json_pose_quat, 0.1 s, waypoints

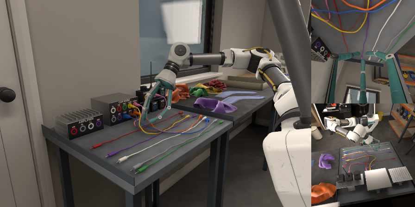R 618 -27 94, 7 59 -81, -93 33 16, 21, tips 0 -17 200, 14 8 200, -15 8 199. Base. Camera 88 522 357, 64 -72 -26, -75 -66 0
{"arm": {"position": [0.618, -0.027, 0.094], "rotation": [0.202, -0.530, 0.789, 0.238], "gripper": 0.021, "thumb": [0.000, -0.017, 0.200], "index": [0.014, 0.008, 0.200], "middle": [-0.015, 0.008, 0.199]}, "base": [0.000, 0.000, 0.000]}

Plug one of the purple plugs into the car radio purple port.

{"arm": {"position": [0.623, -0.183, 0.084], "rotation": [-0.009, -0.359, 0.930, -0.072], "gripper": 0.022, "thumb": [0.000, -0.017, 0.199], "index": [0.015, 0.007, 0.200], "middle": [-0.015, 0.009, 0.199]}}
